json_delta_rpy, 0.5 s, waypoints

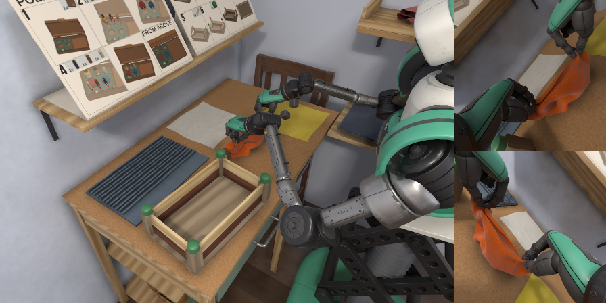R 529 -232 893, 22 -3 -98, 96 21 21, 0, tips 15 38 125, 24 47 125, 6 50 126, -10 43 56, -22 42 51. L 549 -56 893, 23 -4 -97, -85 48 -22, 0, tips 17 -46 123, 23 -59 124, 6 -52 125, -10 -43 56, -22 -42 51. Base. Camera 177 732 1585, 35 -67 -65, -89 -46 0

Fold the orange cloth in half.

{"right": {"position": {"x": -29.1, "y": 1.7, "z": -30.0}, "rotation": {"roll": -0.2, "pitch": 0.3, "yaw": 0.0}, "thumb": {"thumb_x": 6.0, "thumb_y": 43.3, "thumb_z": -23.9}, "index": {"index_x": -8.3, "index_y": -19.6, "index_z": -10.2}, "middle": {"middle_x": -3.1, "middle_y": -20.7, "middle_z": -14.3}, "ring": {"ring_x": -0.1, "ring_y": 0.2, "ring_z": -0.2}, "little": {"little_x": 0.3, "little_y": 0.0, "little_z": 0.0}}, "left": {"position": {"x": -29.1, "y": 1.7, "z": -30.0}, "rotation": {"roll": 0.1, "pitch": 0.4, "yaw": 0.1}, "thumb": {"thumb_x": 3.3, "thumb_y": -34.7, "thumb_z": -22.4}, "index": {"index_x": -2.4, "index_y": 15.9, "index_z": -6.8}, "middle": {"middle_x": -1.1, "middle_y": 19.1, "middle_z": -12.2}, "ring": {"ring_x": -0.2, "ring_y": -0.3, "ring_z": -0.2}, "little": {"little_x": 0.7, "little_y": 0.8, "little_z": 0.7}}, "base": {"forward": -0.1, "left": -0.2, "turn_left": 0.0}}
